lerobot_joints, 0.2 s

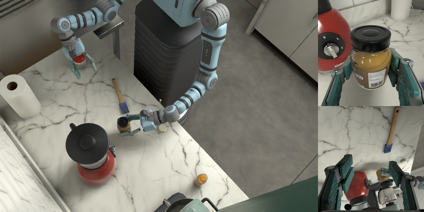R joints 53 -4 61 35 -109 131, 519 -54 177, 0 57 -82, -90 35 24, 68. L joints 10 23 81 75 -41 113, 540 241 87, 80 -48 -36, -55 -83 -12, 58. Torso joints 490. Camera 817 621 1363, -34 -25 -91, -75 66 9
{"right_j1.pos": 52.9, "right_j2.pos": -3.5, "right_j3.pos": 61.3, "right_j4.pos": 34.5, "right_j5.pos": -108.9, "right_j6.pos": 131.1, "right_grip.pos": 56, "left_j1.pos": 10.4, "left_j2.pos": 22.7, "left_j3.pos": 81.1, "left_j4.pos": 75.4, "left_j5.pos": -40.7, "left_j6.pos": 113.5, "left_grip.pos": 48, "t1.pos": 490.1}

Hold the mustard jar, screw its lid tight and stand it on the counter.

{"right_j1.pos": 52.9, "right_j2.pos": -3.5, "right_j3.pos": 61.4, "right_j4.pos": 34.5, "right_j5.pos": -109.0, "right_j6.pos": 131.1, "right_grip.pos": 56, "left_j1.pos": 11.4, "left_j2.pos": 28.6, "left_j3.pos": 75.3, "left_j4.pos": 88.5, "left_j5.pos": -38.7, "left_j6.pos": 109.3, "left_grip.pos": 40, "t1.pos": 490.1}
